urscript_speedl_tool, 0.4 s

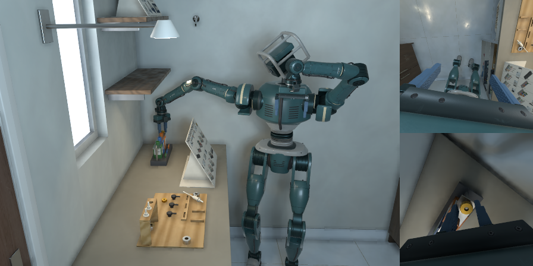R -262 752 2148, 0 100 1, 73 0 69, 36. L 395 422 1425, 0 100 0, -94 0 33, 110. Base. Camera 1683, 0 34 94, 100 1 0

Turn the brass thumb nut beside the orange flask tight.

speedl(in_tool([0.000, 0.000, 0.000, 0.02, 0.01, -1.93]), a=5) # right
rq_move(171) # right
speedl(in_tool([0.000, 0.000, 0.000, 0.00, 0.00, 0.00]), a=5) # left
rq_move(0) # left
set_base([0.000, 0.000, 0.000])
